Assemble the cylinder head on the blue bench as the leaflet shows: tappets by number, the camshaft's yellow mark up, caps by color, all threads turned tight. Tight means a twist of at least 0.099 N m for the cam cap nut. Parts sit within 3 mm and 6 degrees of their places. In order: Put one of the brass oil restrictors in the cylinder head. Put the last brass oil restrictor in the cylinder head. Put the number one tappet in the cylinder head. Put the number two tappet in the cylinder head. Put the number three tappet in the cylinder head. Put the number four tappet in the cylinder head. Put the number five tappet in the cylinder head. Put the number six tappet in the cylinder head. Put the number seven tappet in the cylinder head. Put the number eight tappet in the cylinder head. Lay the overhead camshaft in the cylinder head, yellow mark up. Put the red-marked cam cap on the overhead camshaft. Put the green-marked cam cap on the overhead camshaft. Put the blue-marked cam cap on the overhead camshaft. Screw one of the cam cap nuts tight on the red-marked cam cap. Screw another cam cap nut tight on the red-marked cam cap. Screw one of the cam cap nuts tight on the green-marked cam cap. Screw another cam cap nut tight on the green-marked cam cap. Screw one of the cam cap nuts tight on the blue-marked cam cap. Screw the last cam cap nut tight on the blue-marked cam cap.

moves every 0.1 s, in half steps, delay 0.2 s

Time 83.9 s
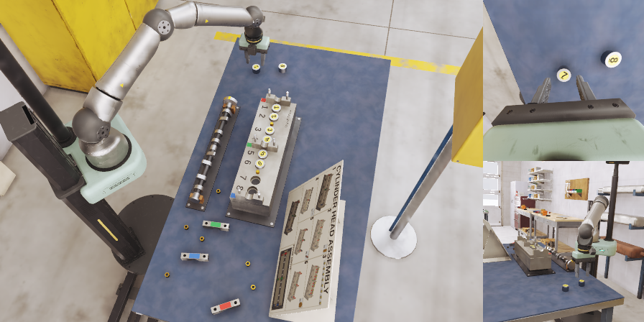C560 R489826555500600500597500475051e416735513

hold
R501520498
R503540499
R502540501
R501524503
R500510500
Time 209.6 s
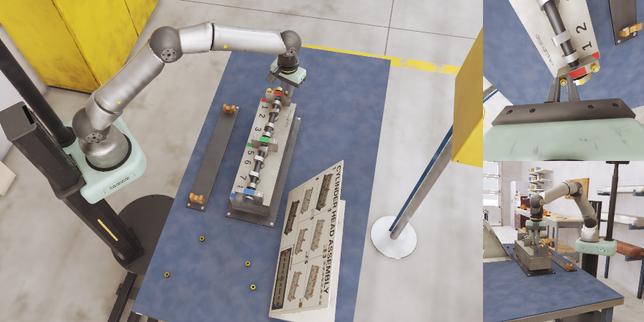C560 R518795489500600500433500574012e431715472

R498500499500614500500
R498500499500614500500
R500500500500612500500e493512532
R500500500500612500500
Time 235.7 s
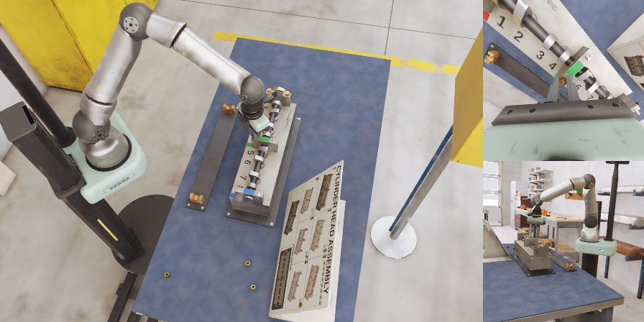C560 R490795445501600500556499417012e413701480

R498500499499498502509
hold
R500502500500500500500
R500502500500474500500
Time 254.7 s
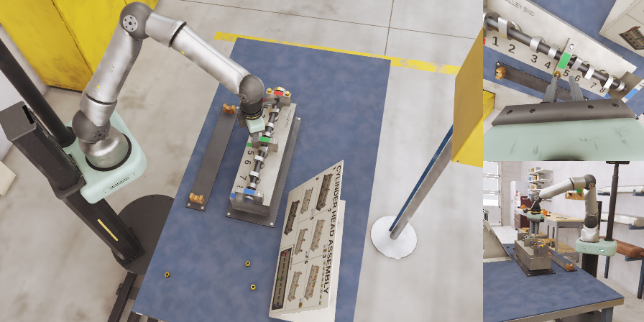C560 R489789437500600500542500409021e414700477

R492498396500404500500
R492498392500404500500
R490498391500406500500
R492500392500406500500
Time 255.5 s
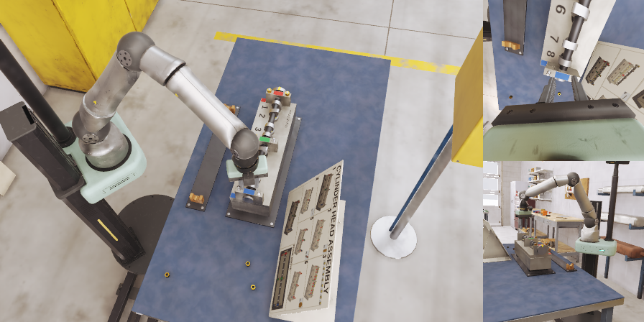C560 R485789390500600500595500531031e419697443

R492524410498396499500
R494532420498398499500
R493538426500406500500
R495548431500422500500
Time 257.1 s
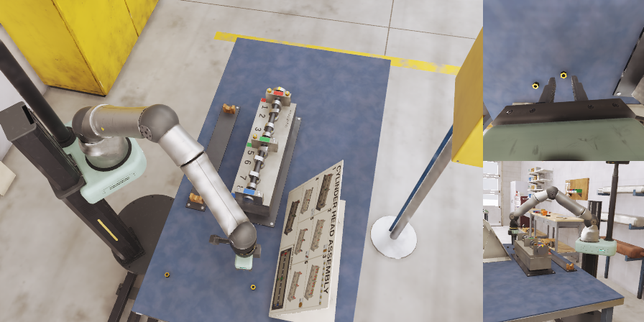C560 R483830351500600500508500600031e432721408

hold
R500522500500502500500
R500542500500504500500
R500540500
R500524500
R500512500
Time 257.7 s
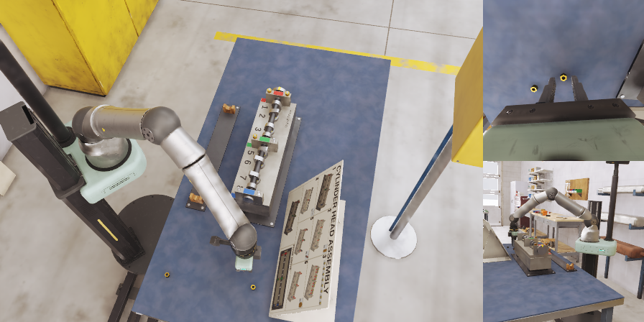C560 R483835351500600500510500600031e434725407

hold
hold
R500500500500500500469
hold
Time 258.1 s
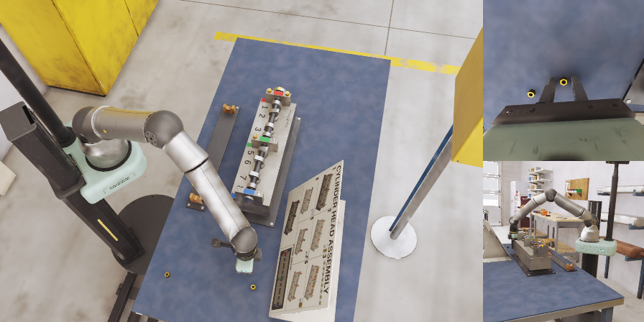C560 R483838351500600500510500600031e434726406

hold
hold
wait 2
R499468502500488500500
R500436504500472500500
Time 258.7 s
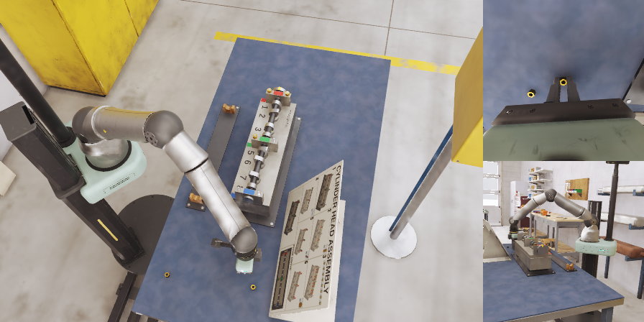C560 R483838351500600500510500600012e434726406

R502412510500452500500
R505400518500432500500
R507396532500422500500
R511402547499418502500
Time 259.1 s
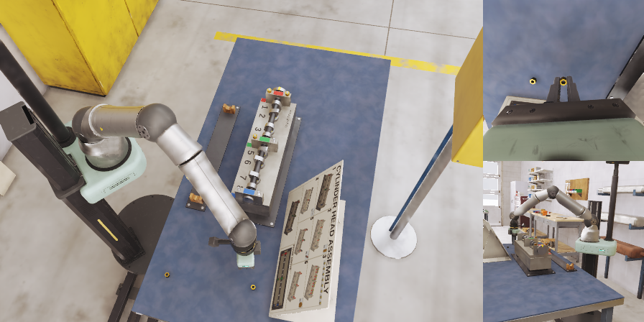C560 R483823353500600499482501598012e427715408

R515414561499414502500
R519422571502410501500
R520432583502410501500
R523446591499412502500
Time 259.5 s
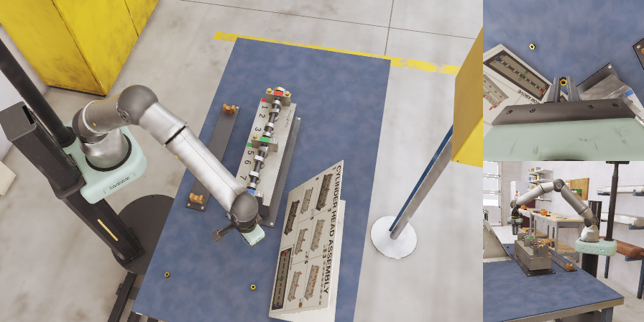C560 R486802364500600499426501567012e419703414

R525458596499416502500e484474539
R526464599500420500500
R526472603502424501500
R525480605502430501500
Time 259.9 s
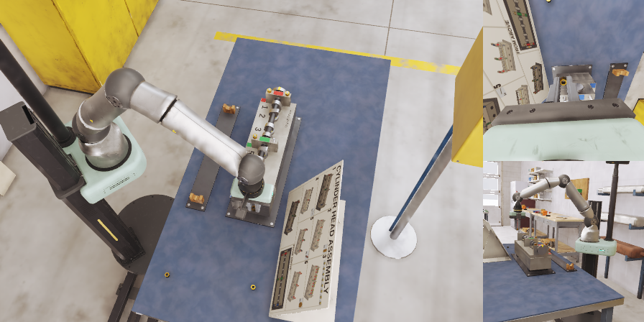C560 R491790385500600499400500506012e414697422

R528482604500432500500
R527482606500432500500
R527482606500432500500
R526484603500430500500
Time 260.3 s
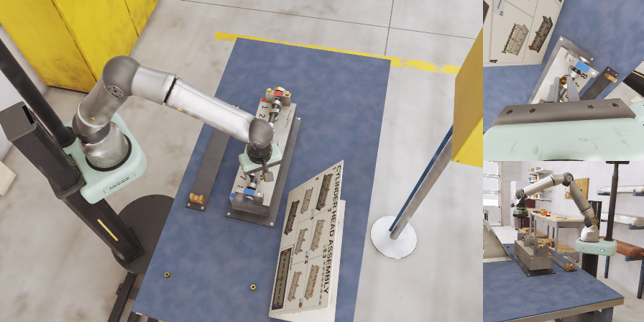C560 R497785408500600499412500453012e414695428

R525486601502430501500
R523492595502432501500
R519504576500448500500
R513516555500470500500
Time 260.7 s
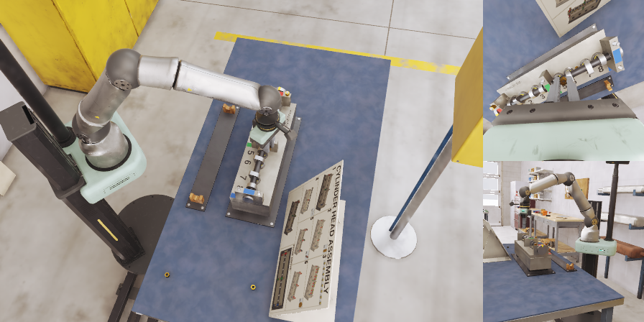C560 R502782431500600500449500414012e417696432

R508522528501486498500
R504522511
R500512500
hold
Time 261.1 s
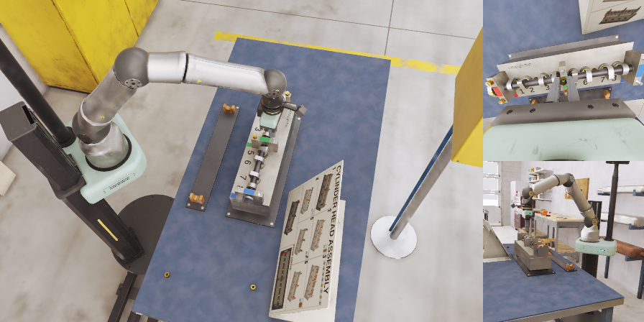C560 R505785441500600499468499405012e419698434

hold
hold
hold
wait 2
R501516498
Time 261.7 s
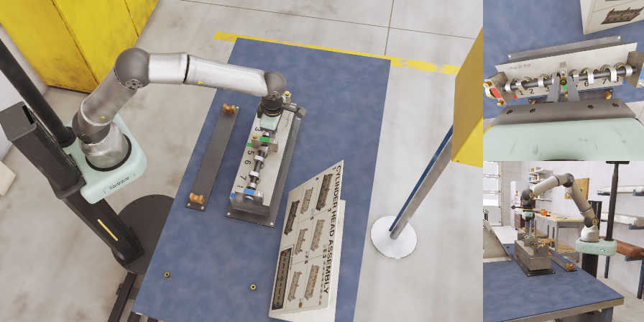C560 R505786441501600500468500405012e419698434

R503528499
R503526499
R500516500499500497500
R500512500
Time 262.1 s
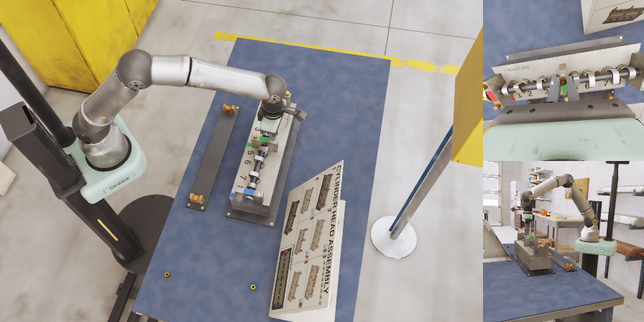C560 R505790441500600500468500405012e420699434

R500512500
R500516500
R500516500
R500510500
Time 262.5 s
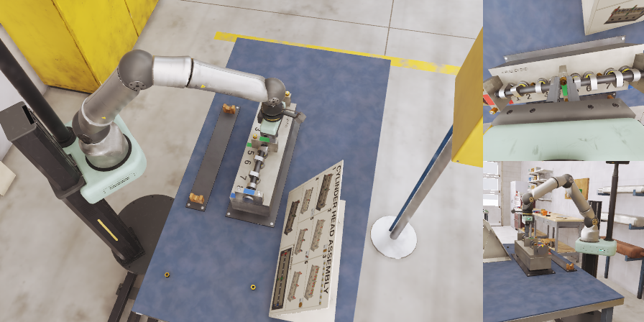C560 R505794441501600499468500405012e421700434

R500506500
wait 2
R500506500500550500500
R500506500500600500500
R502506501500616500500
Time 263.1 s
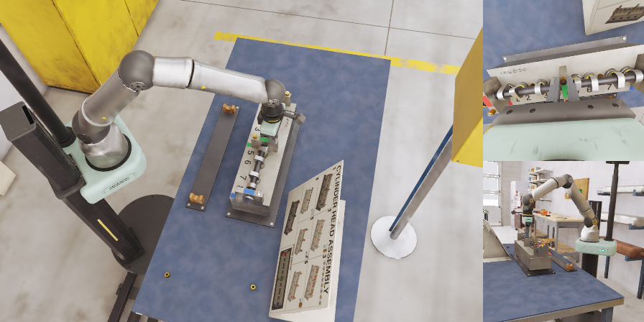C560 R505794441502600499463500407012e421700435

R502506501500616500500
R502506501500618500500
R503504499500618500500
R501504498500618500500
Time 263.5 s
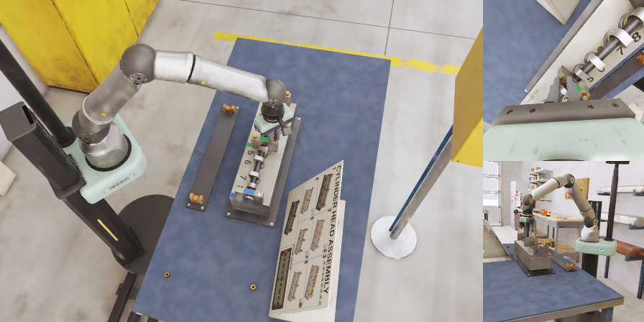C560 R505794441501600498405500469012e422700442

R501504498500618500500
R501504498500618500500
R501504498500618500500
R501504498500618500500
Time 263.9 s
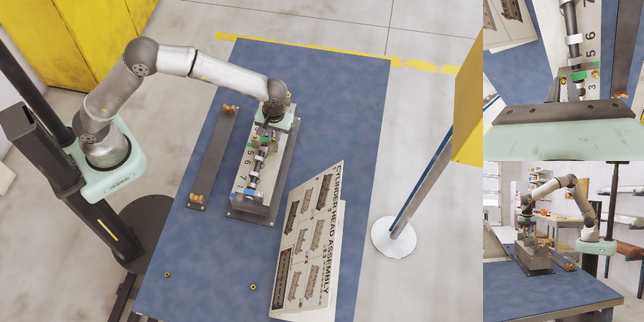C560 R505795441499600499416500555012e423700448

R501504498501618498500
R501504498501618498500
R501504498500618500500
R501502498500618500500
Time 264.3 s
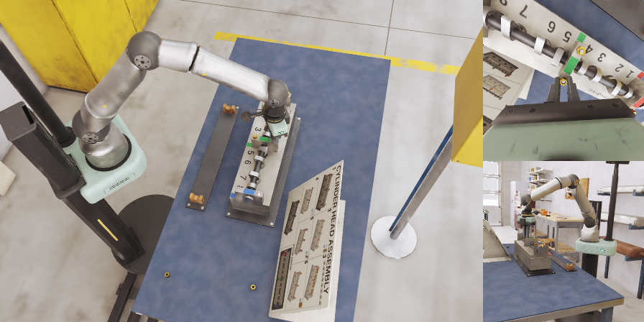C560 R506795441499600500491500600012e423701454

R501502498500618500500e504510538
R500502500500618500500
R500502500500618500500
R500502500500618500500
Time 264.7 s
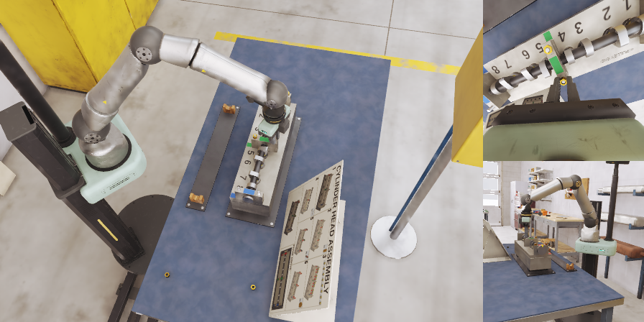C560 R505795441499600501572500569012e424703461

R500502500498618499500
R500502500498618499500
R500502500500616500500
R500502500501616498500
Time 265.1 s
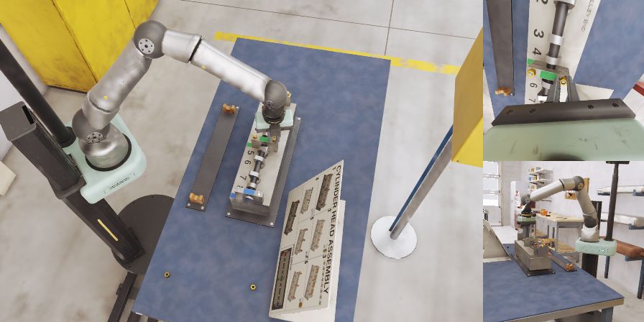C560 R505795441500600501600500497012e424705466

R500500500498610499500
R500500500500566500500
R500500500500522500500
hold
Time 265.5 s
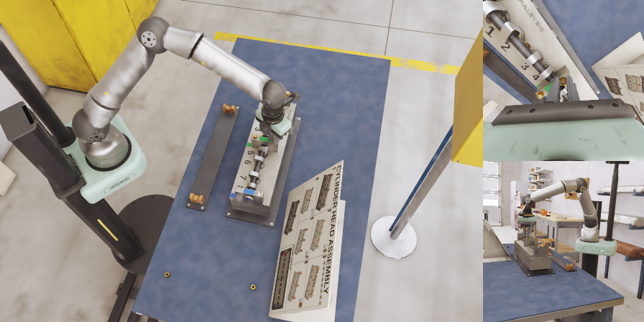C560 R505795441501600500562500421012e425708473

hold
R500500500500500500510
R500500500500500500509
hold
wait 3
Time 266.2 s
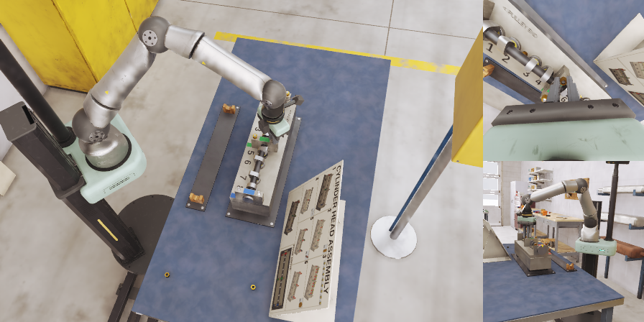C560 R505795441501600501554500416012e425708474

R500500500500492500500
R500500500500452500500
R501500498500408500500
R501500498500390500500
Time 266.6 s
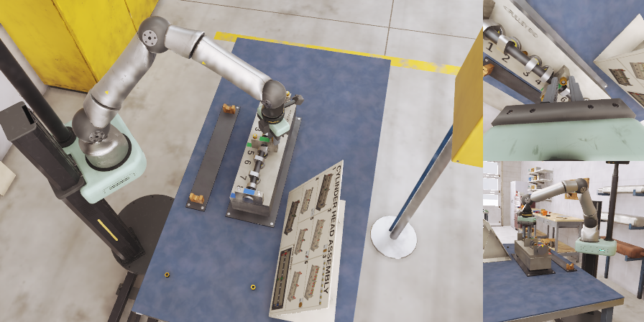C560 R505795441501600500560500420021e425708473

R500500500500388500500
R502500501500386500500
R502500501500386500500e498492477
R500500500500388500500
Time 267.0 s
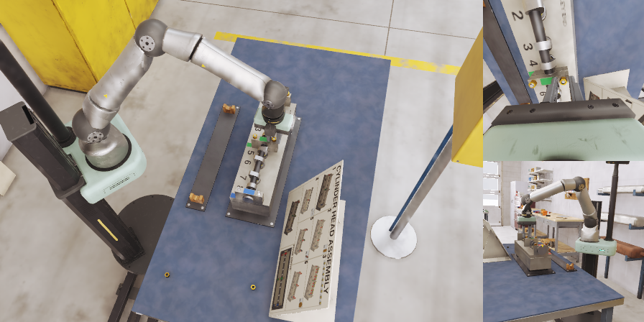C560 R505795441500600501600500491021e424704465

R499498502500388500500
R501498498500388500500
R500500500500386500500
R502500501500386500500
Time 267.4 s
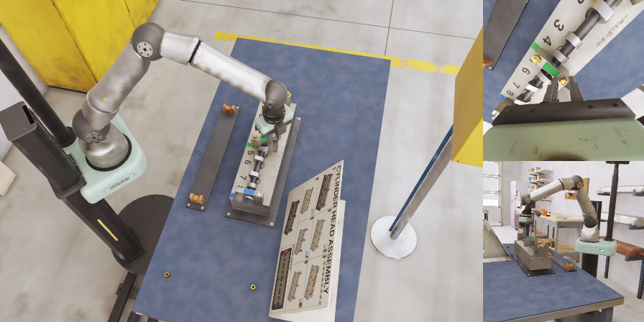C560 R505795441500600500571500570021e424702459

R500500500500388500500
R500500500500388500500
R500500500498386499500
R500500500498386499500
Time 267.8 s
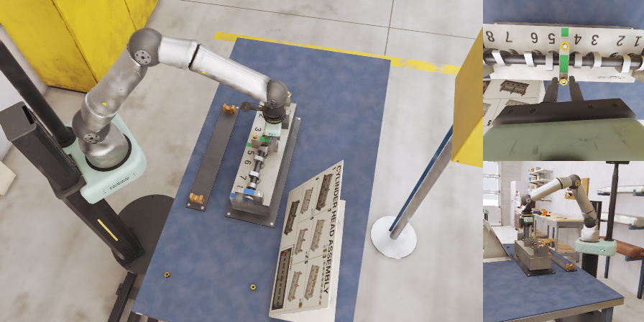C560 R505795441499600500492500600021e423701453

R499500502500388500500
R500500500502388501500
R498500499499386502500
R498500499500386500500
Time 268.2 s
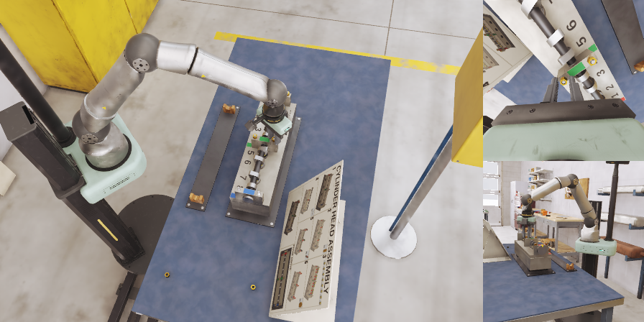C560 R505795441500600500418500558021e423700446

R499500502500388500500
R500500500500388500500
R500500500500386500500
R501500498500386500500
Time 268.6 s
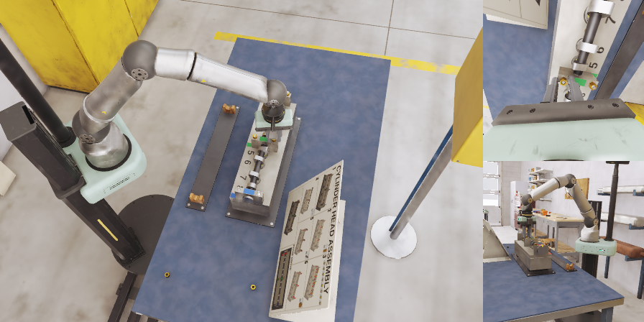C560 R505795441500600499403500475021e422700440

R500500500500396500479
R500500500500436500500
R500500500500478500500
hold
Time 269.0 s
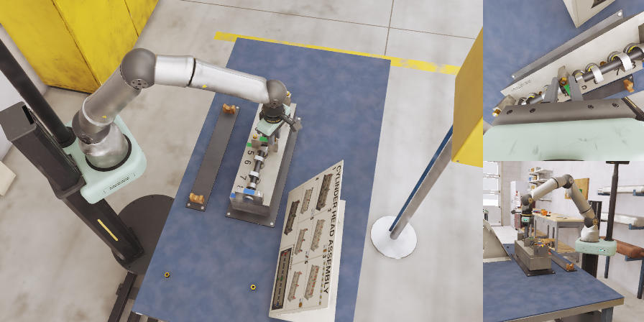C560 R505794441501600500450500413013e422700434

R500500500499508502500
R500500500500550500500
R500500500500592500500
R500500500500610500500
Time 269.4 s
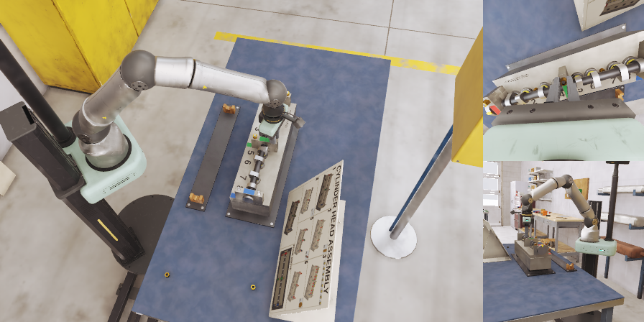C560 R505794441500600499448500415012e422700435

R500500500500612500500
R500500500500612500500
R500500500500614500500
R500500500500614500500
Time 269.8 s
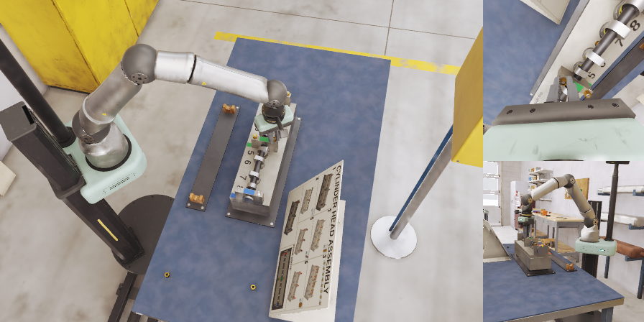C560 R505795441500600500402500482012e422700442

R500500500500612500500
R502500501500612500500e501502536
R502500501500614500500
R502500501498614499500
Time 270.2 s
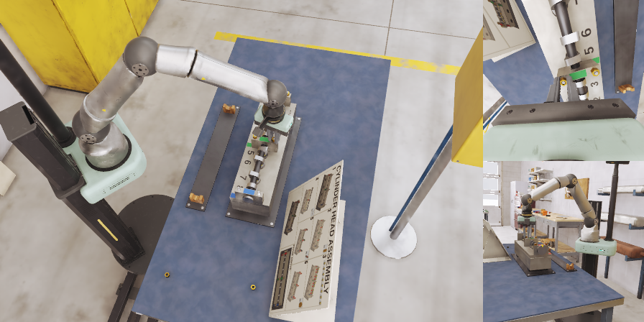C560 R505795441500600500423500564012e423700448

R502500501498612499500
R502500501501612498500
R503500499501614498500
R503500499498614499500
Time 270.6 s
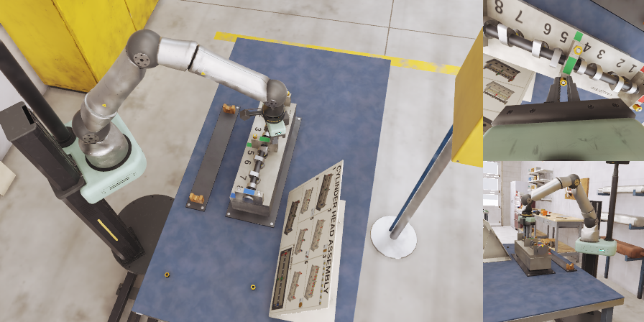C560 R505795441500600500499500600012e423701455

R503500499498612499500
R501500498501612498500
R501500498501612498500
R501500498498614499500
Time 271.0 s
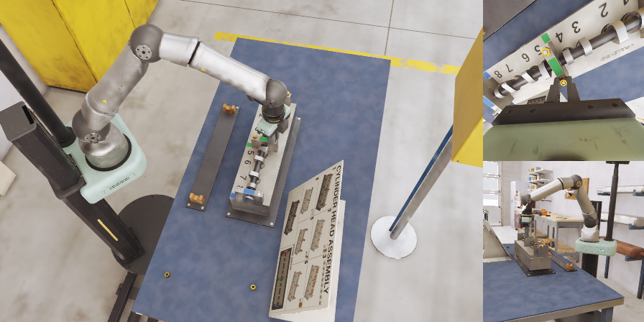C560 R505795441500600500569501573012e424702460

R501500498498614499500
R501500498500612500500
R501500498500612500500
R501500498498614499500e506522538
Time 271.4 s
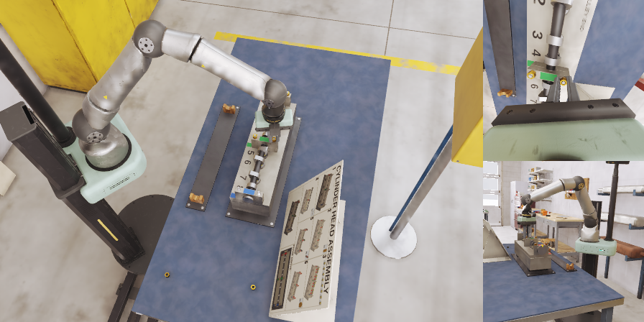C560 R505795441500600500599500483012e425706468

R501500498498606499500
R500500500498564499500
R500500500500520500500
R500500500500504500500
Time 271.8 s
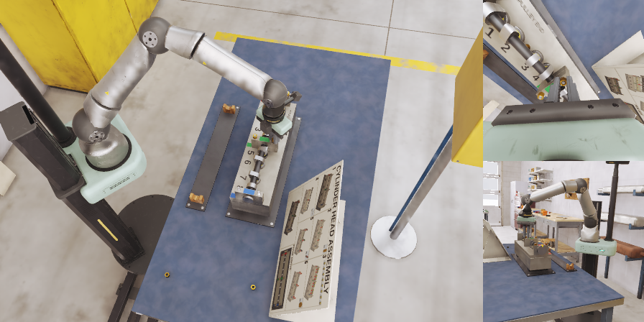C560 R505795441500600500561500421012e426709474

hold
hold
R500500500500498500510
R500500500500498500509
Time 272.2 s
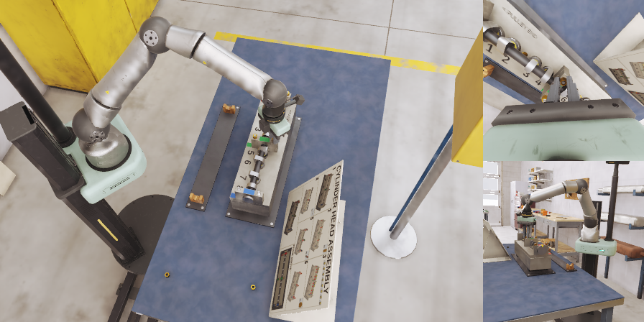C560 R505795441500600500553500415012e426709475

R500500500500500500500
hold
R498500499500492500500
R498500499500452500500
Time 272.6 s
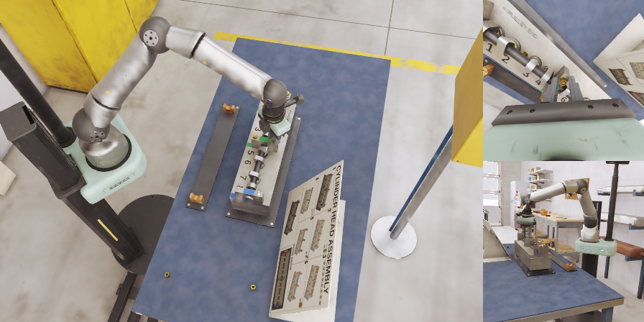C560 R505795441500600500554500416021e426709475

R501500498500410500500
R501500498500390500500
R500500500500386500500
R499500502500388500500
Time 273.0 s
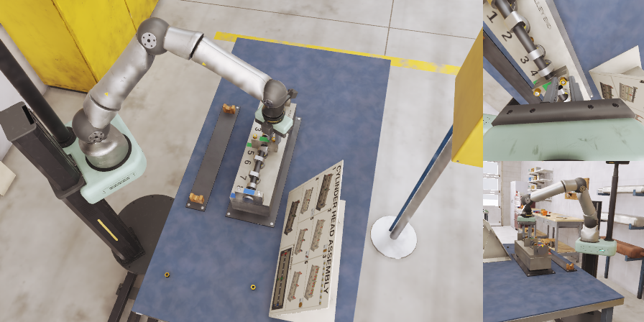C560 R505795441500600500591500459021e425706470

R500500500500388500500
R500500500499386502500
R500498500499386502500
R500500500500388500500
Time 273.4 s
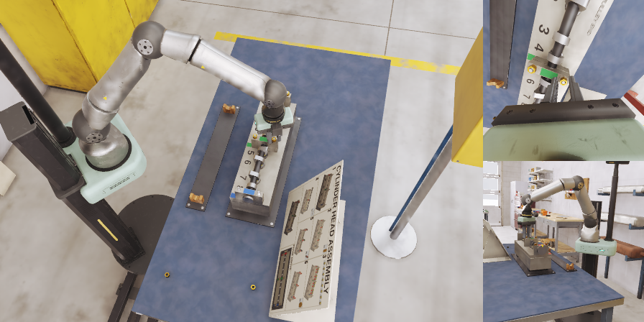C560 R505795441500600500590500544021e424703462

R500500500500388500500
R500500500500388500500
R500500500500386500500
R500500500499386502500
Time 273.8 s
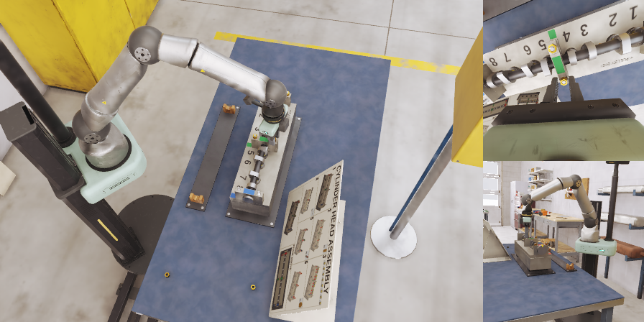C560 R505795441500600499524500597021e423701455

R500500500499388502500e500498478
R500500500500388500500
R500500500502386501500
R500500500500386500500
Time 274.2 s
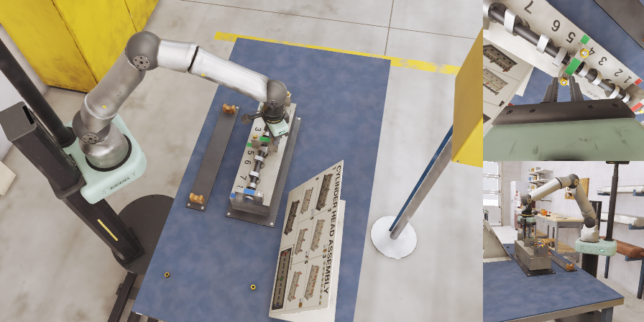C560 R505795441500600499441501581021e422700450

R500500500500388500500
R499500502500388500500
R500500500500388500500
R500500500499388502500
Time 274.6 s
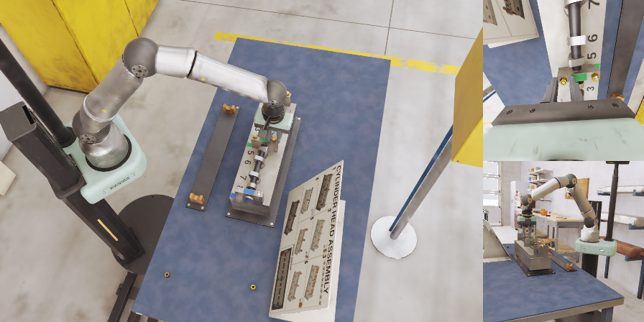C560 R505795441500600500402500518021e422700444

R500500500500386500500
R500502500500386500500
R500500500500396500479
R500500500500436500500
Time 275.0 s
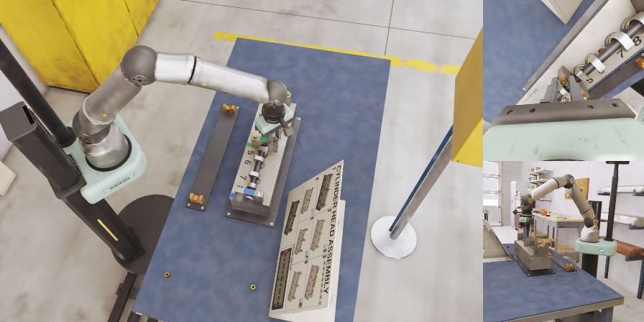C560 R505795441500600500431500428021e422700436

R500500500500478500500
hold
R500500500500508500500
R500500500500548500500
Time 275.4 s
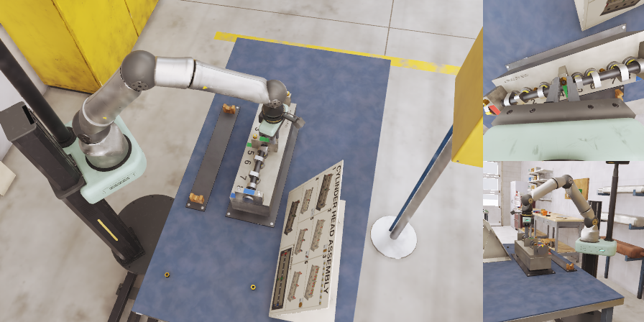C560 R505795441500600500454500411012e422701434

R500500500500592500500
R500500500500612500500
R500500500500612500500
R500500500500612500500
